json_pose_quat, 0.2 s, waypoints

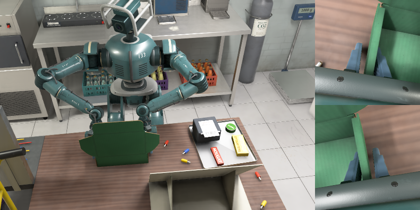R 533 -177 24, 53 -5 -85, 4 -100 9, 21. L 518 72 24, 52 9 -85, 2 -100 -9, 22. Base. Camera 1486 67 1132, -77 4 -64, 6 100 0
{"right": {"position": [0.533, -0.177, 0.024], "rotation": [0.036, 0.961, 0.031, 0.273], "gripper": 0.021}, "left": {"position": [0.518, 0.072, 0.024], "rotation": [0.045, -0.962, 0.001, -0.270], "gripper": 0.022}, "base": [0.000, 0.000, 0.000]}

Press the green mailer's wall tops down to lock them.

{"right": {"position": [0.536, -0.178, 0.005], "rotation": [0.006, 0.960, 0.016, 0.279], "gripper": 0.016}, "left": {"position": [0.520, 0.076, 0.006], "rotation": [0.014, -0.962, -0.012, -0.273], "gripper": 0.015}}
